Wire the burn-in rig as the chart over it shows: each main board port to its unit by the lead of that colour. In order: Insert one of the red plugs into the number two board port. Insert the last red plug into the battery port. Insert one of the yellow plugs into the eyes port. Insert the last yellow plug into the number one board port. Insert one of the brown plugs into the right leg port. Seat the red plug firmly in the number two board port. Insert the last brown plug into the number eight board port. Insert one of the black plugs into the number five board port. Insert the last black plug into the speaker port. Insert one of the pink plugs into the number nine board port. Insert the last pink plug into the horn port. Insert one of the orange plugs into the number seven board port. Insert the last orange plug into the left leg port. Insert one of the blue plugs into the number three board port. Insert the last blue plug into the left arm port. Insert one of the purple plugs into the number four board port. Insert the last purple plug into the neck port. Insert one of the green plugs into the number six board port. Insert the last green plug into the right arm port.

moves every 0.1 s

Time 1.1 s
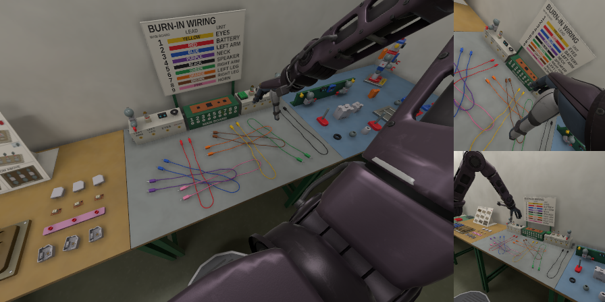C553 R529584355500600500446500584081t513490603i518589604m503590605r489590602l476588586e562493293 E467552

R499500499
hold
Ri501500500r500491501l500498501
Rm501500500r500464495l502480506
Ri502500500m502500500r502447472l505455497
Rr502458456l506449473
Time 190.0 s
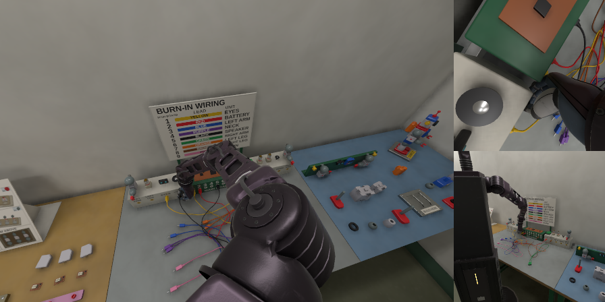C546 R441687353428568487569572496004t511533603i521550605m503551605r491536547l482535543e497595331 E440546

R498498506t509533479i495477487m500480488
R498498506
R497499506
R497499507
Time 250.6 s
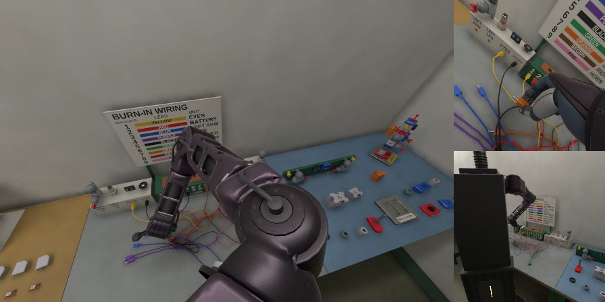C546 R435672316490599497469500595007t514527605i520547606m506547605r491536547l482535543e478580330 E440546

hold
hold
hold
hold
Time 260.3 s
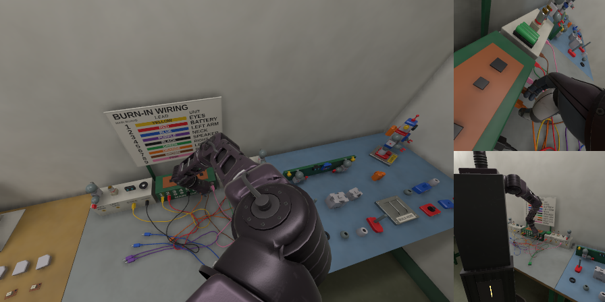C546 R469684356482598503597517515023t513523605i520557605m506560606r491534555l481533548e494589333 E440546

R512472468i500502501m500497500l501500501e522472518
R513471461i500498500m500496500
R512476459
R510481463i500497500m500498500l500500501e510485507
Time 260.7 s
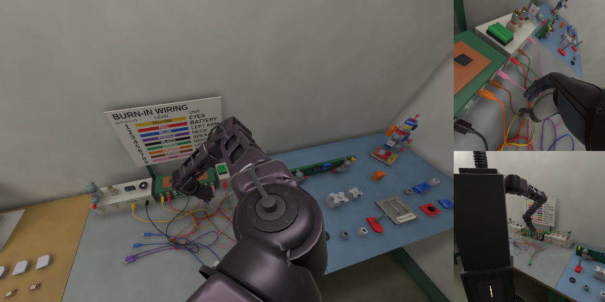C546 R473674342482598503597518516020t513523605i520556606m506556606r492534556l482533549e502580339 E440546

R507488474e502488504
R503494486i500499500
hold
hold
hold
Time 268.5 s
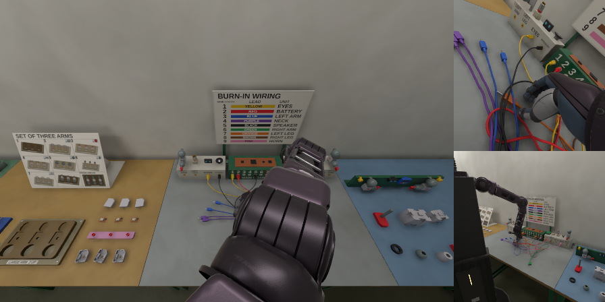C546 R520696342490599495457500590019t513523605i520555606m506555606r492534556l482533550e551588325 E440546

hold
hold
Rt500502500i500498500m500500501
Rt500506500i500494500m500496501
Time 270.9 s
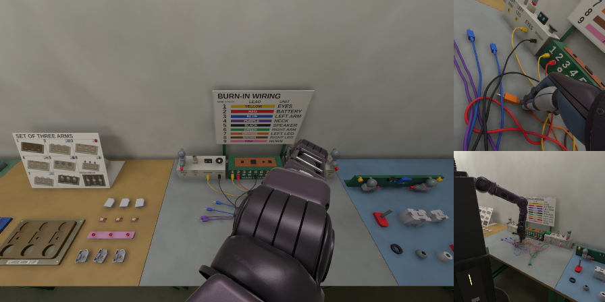C546 R528697347490599495457500590000t512535606i520538604m506543605r492534550l482534546e552588325 E440546

R514501508l500501499
R509502505i498497499r500501499
hold
R501501500
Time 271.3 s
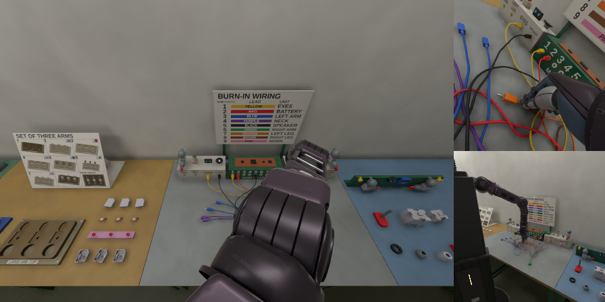C546 R532697349490599495457500590000t512537605i520539604m505543605r492535549l482534545e553588324 E440546

Rt502513496m499495498
Rt502514495i498495498
Rt502515495m500494497
Rt502514495i498496498m500495497
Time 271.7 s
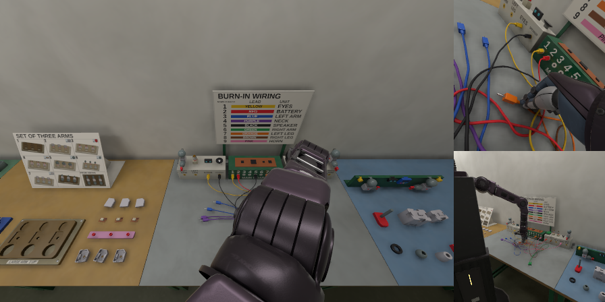C546 R533697349490599495457500590000t512538605i520539604m505543605r492535549l482535545e553588324 E440546

Rt501503499i500504501m500502499r500500502l500500501
Rt501489500i501513502m500512500r500498503l501499504
Rt501486499i501517501m500515500r500498504l500499503
Rt501481499i501519501m500513501l500500502
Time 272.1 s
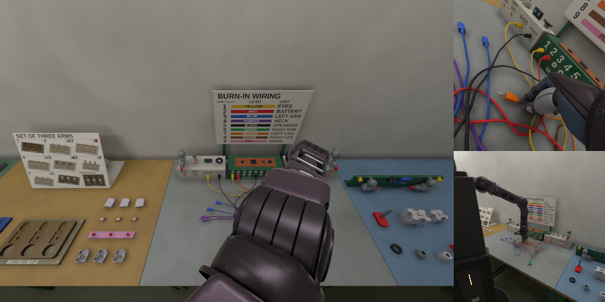C546 R533697349490599495457500590004t512531605i520543606m505552605r492534552l482534548e553588324 E440546

Ri500518498m500506500r500500502l500500501
Rt500494500i499510499m500503501r500500502l500500501
R498500500i500502500m500504501
R498498500l500500501
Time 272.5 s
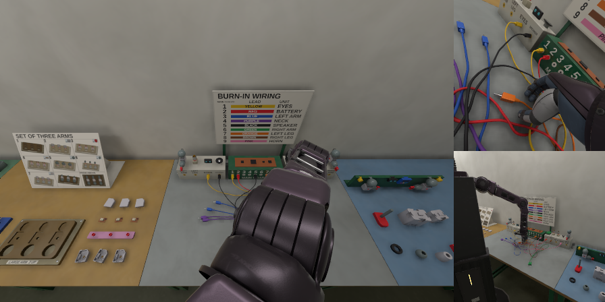C546 R533697349490599495457500590027t513519604i520561605m505556604r492533555l482534549e553588324 E440546

R497494499m500504501l501499501
R497486498i500499500
R497474496m500499500
R497465493
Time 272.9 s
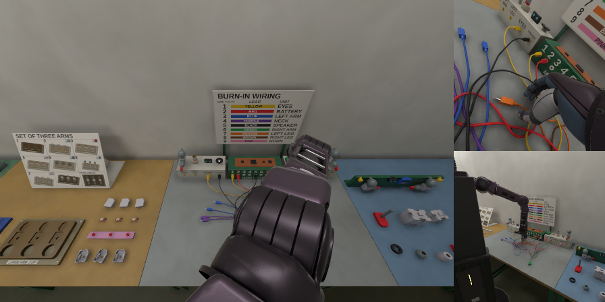C546 R532692349490599495457500590027t513520604i520559605m505560605r492533555l482533550e554583326 E440546

R498464491
R498472490
R498485494
R498495497
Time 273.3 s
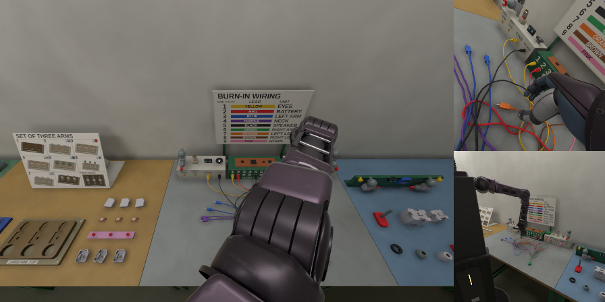C546 R532681346491599495457500590027t513520604i520559605m505559605r492533555l483533550e554572330 E440546

hold
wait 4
R498499500
hold
hold
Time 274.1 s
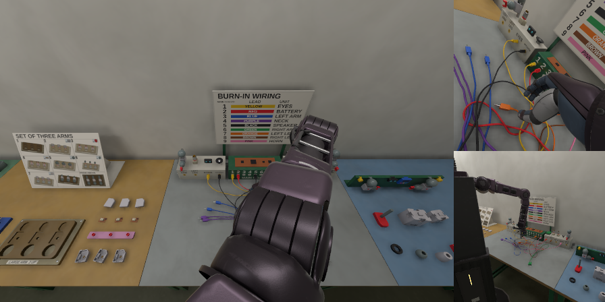C546 R531681346490599495457500590027t513520604i520559605m505559605r492533555l483533550e554572330 E440546

R499500499
hold
R498501499500498500500
R496504498500493500500
R494509497500488500500
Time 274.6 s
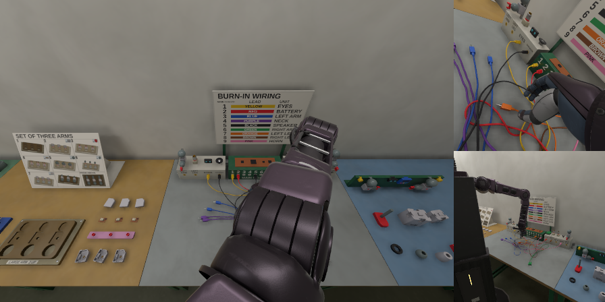C546 R530682345491599495452500588027t513520604i520559605m505559605r492533555l483533550e554573330 E440546

R492516497500483500500
R491523496501481500500
R491530496501483500500
R493531497500488500500
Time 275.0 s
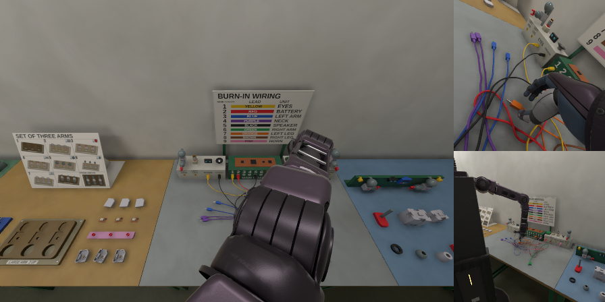C546 R527692344492599493433499574027t513520604i520559605m505559605r492533555l483533550e554581327 E440546

R495524498500494500500
R498514499
R498506499
hold
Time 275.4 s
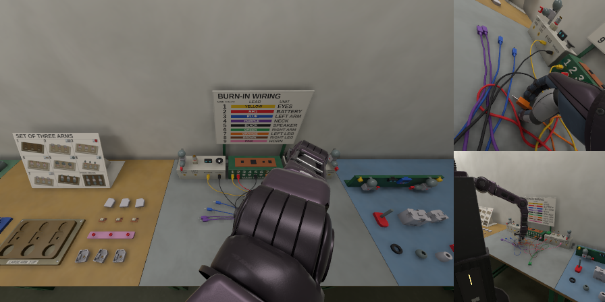C546 R527697344492599493430499572026t513520604i520559605m505558605r492533555l483533550e553589324 E440546

R500501499500500499500
hold
Rt500503500i500497500m500498501
Rt500505500i500495500m500496501
Ri500495500
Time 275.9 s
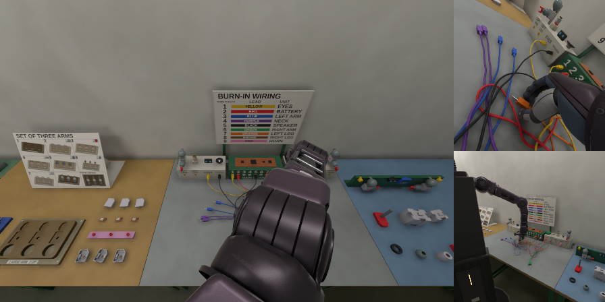C546 R527697345492599493430499572022t513522604i520556605m505557605r492533555l483533550e553589324 E440546

R500501498t500504500i500495500m500495500
Rt500504500i500495500m500495500
Rt500504500i500495500m500495500
Rt500504500i500495500m500496500
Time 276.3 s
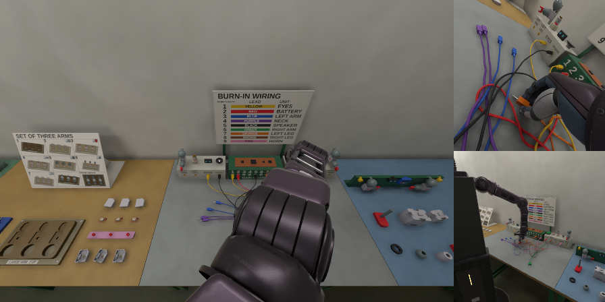C546 R527697345492599493430499572011t513527605i520550606m506551605r492533555l483533550e552589324 E440546

Rt500504500i500494500m500496500
Rt500499500i499500500m500496501
Rt500503499i499497499m499500500
Rt501510497i498494498m499498499r500501499l500500499
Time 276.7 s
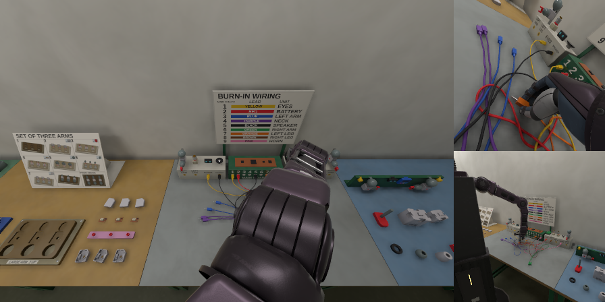C546 R527697345492599493430499572009t513527605i520548606m505550605r492533555l483533550e553588324 E440546

Rt502517494i498491497m499495497r500500498l500500498
R500500498t502519493i498490496m500493497r500500497
R500495498l501500498
R500488499i498489496r500500498l501500498
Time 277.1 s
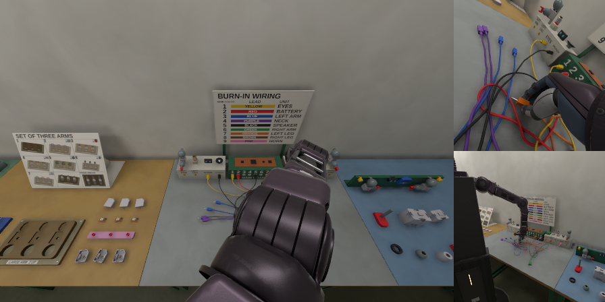C546 R527696344493599493430500572006t512529604i520548606m505549604r492533552l483533547e553588324 E440546

R499468500t502512496i498492497m500495498r500500498
R498449499r500500498l500500498
R498443499t503513496r500500498l500500498
R498450499t503515495i498491497m499494497r500500498
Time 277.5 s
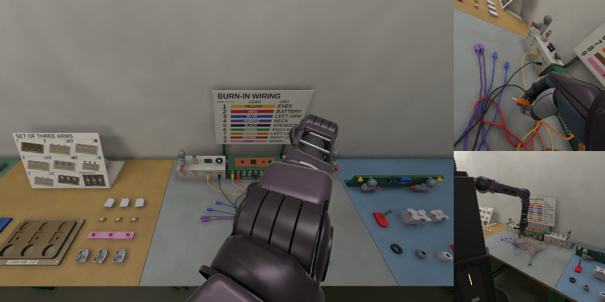C546 R527678344493600493431500572007t512529604i520548606m505549605r492533550l483533545e554572330 E440546

R498467499t503517494i498490496m499493497l500501498
R499484499r499501499
Rt503515495i499490496
Rt503511496i499492497m500495498r500501499l500501499
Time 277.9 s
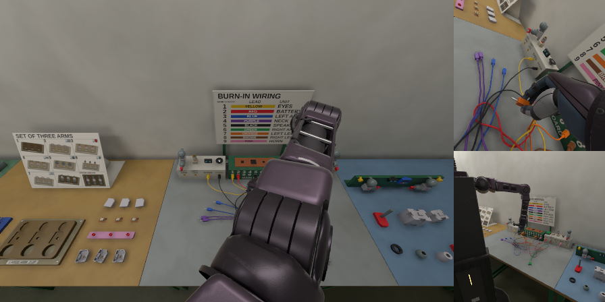C546 R527672344493599493430500572006t511529604i521547606m504549605r491534548l482534543e553563332 E440546

Rr500501499
Rt503512496i498493497 B502500497
Rr500501499l500501500 B508498485
B517496467
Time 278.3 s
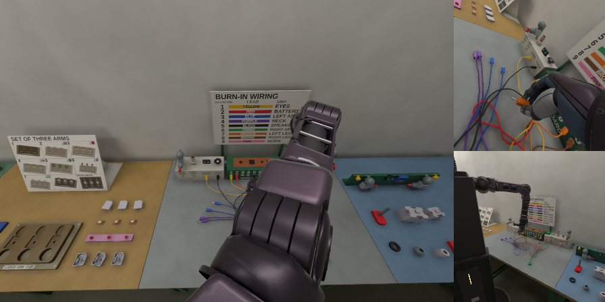C546 R526672344492599493430500572007t512529604i520548605m505549605r492535547l482535543e552563333 E440546

B525493451
B530492441
B531491439
B528492444
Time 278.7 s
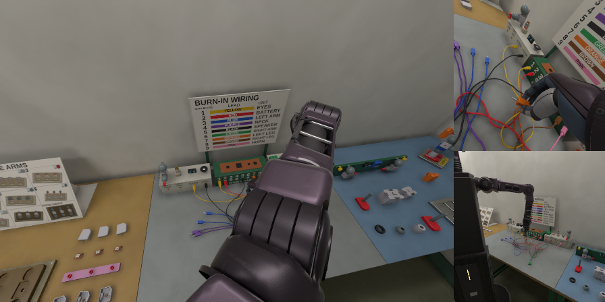C546 R527672344493599493430500572007t512529604i520548605m505549605r492535547l482535543e552563332 E440546

B522494457
B512497475
hold
hold
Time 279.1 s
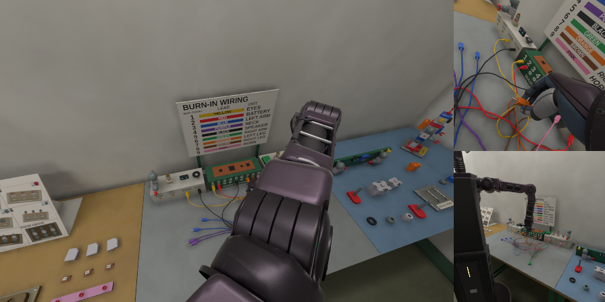C546 R527672344493599493430500572007t512529604i520547605m505549605r492535547l482535543e553563332 E440546

hold
hold
hold
hold
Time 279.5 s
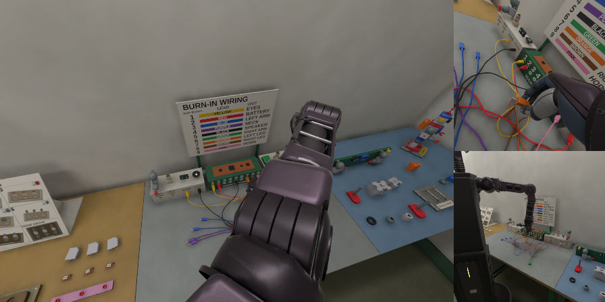C546 R527672344493599493430500572007t512529604i520547605m505549605r492535547l482535543e553563332 E440546

hold
hold
hold
hold
hold
